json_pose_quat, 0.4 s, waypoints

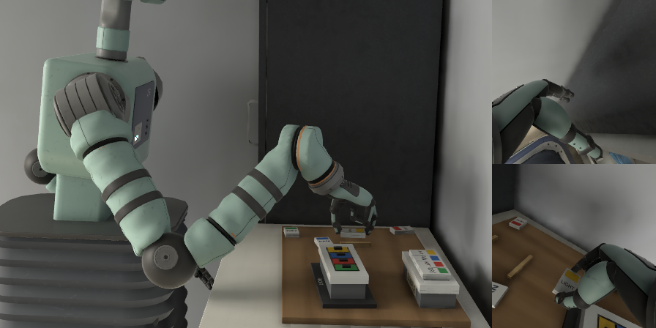R 531 -195 934, 2 34 -94, 100 -4 1, 26, tips 12 12 104, 12 63 105, 5 38 53. L 200 216 673, 63 -58 -51, -28 -79 54, 81, tips 13 10 103, 18 -89 104, 3 -89 105. Base. Camera 417 -1433 1301, -7 98 -20, 100 7 0
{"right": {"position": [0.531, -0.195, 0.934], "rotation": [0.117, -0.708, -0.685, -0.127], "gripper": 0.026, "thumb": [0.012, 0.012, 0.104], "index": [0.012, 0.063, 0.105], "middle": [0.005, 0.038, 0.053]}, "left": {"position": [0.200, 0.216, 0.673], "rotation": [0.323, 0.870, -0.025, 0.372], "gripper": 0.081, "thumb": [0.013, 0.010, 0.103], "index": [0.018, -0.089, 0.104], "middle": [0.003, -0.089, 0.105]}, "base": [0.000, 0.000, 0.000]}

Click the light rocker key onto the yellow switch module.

{"right": {"position": [0.503, -0.262, 0.948], "rotation": [0.126, -0.669, -0.723, -0.118], "gripper": 0.010, "thumb": [0.013, 0.032, 0.100], "index": [0.015, 0.043, 0.100], "middle": [0.005, 0.038, 0.052]}, "left": {"rotation": [0.322, 0.870, -0.025, 0.373]}}
